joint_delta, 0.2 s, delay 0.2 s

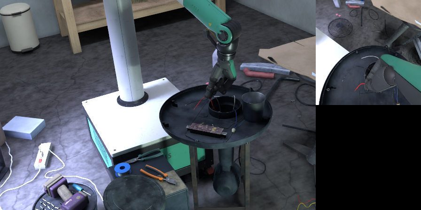R joints -31 14 40 3 -62 -65, 378 162 516, -6 -63 -78, -15 78 -61, 0, tips 22 51 155, 26 66 156, 9 56 79. Camera 1606 -486 1303, -81 29 -51, 39 91 -11

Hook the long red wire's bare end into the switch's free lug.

R541487523552494322500t500516495i502485495m500500500
